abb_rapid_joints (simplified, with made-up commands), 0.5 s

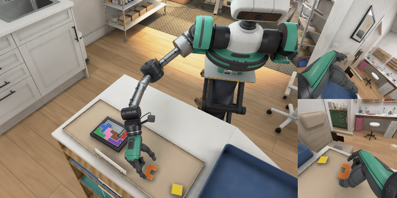R joints 55 47 -27 65 74 -55 22, 682 -360 43, 17 57 -80, 96 -28 0, 47, tips 15 4 124, 15 89 125, 6 43 74, -10 40 66, -22 39 60. L joints 74 41 -25 130 32 -89 115, 518 129 429, 69 -67 -27, -72 -68 -14, 96, tips 15 12 123, 21 -106 124, 4 -106 125, -13 -107 122, -28 -104 102. Torso joints 235. Base. Camera 1082 -292 836, -69 -12 -71, -17 98 0
T_ROB_R: MoveAbsJ [54.7,46.7,-27.4,65.1,74.2,-54.7,22.4], v10, fine, tool0;
T_ROB_R: g_MoveTo 47.0;
T_ROB_R: Set_thumb [15.0,4.2,124.4];
T_ROB_R: Set_index [15.2,89.0,125.3];
T_ROB_R: Set_middle [6.4,43.4,74.2];
T_ROB_R: Set_ring [-10.1,40.2,66.2];
T_ROB_R: Set_little [-21.6,38.8,59.6];
T_ROB_L: MoveAbsJ [73.8,41.4,-25.5,130.3,32.1,-88.9,115.4], v10, fine, tool0;
T_ROB_L: g_MoveTo 96.0;
T_ROB_L: Set_thumb [15.0,12.0,123.1];
T_ROB_L: Set_index [21.1,-105.6,124.2];
T_ROB_L: Set_middle [4.0,-106.2,125.3];
T_ROB_L: Set_ring [-12.6,-106.9,121.5];
T_ROB_L: Set_little [-28.1,-104.4,102.2];
Set_torso [235.1];
Set_base [0.0,0.0,0.0];

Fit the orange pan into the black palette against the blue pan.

T_ROB_R: MoveAbsJ [55.1,45.6,-27.5,63.4,74.9,-54.6,20.2], v20, fine, tool0;
T_ROB_R: g_MoveTo 46.4;
T_ROB_R: Set_thumb [15.0,4.4,124.5];
T_ROB_R: Set_index [15.2,89.2,125.3];
T_ROB_R: Set_middle [5.7,43.5,74.4];
T_ROB_R: Set_ring [-10.1,40.6,65.6];
T_ROB_R: Set_little [-21.2,39.1,59.3];
Set_base [-0.3,0.0,0.0];
